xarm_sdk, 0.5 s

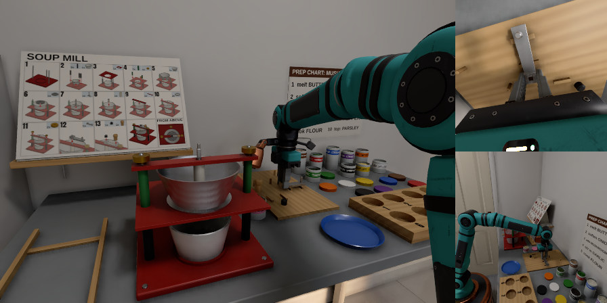R 797 -67 32, 0 0 -100, -99 -14 0, 22. Base. Camera 65 265 353, 95 -18 -26, -18 -98 1
arm.set_servo_cartesian([797.2, -67.0, 32.4, -179.9, 0.1, -81.7])
arm.set_gripper_position(169)
base.move(0.0, 0.0, 0.0)

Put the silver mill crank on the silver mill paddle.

arm.set_servo_cartesian([763.8, -30.1, 109.3, -179.8, 0.1, -81.6])
arm.set_gripper_position(0)
base.move(0.1, 0.2, 0.0)
